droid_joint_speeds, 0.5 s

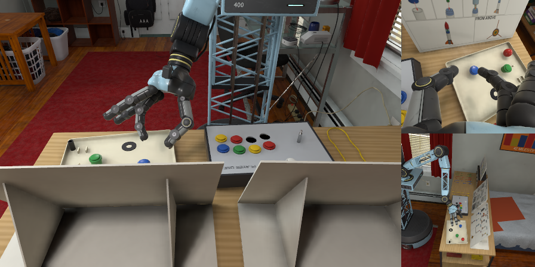R joints 0 51 -27 120 159 36 -65, 739 -281 103, 65 -26 -71, -25 -96 12, 43, tips 0 -34 176, 30 125 157, 0 32 178, -30 125 157. Torso joints 584. Camera 1319 -152 537, -81 -3 -59, -4 100 0

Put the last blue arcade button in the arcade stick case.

[-0.35, 0.44, -0.44, -0.12, 0.12, 0.19, 0.68, 0.72, 0.000, 0.000, 0.000, 0.000, 0.000, 0.000, 0.000, 0.000, 0.000, 0.000, 0.000, 0.000, -0.001]
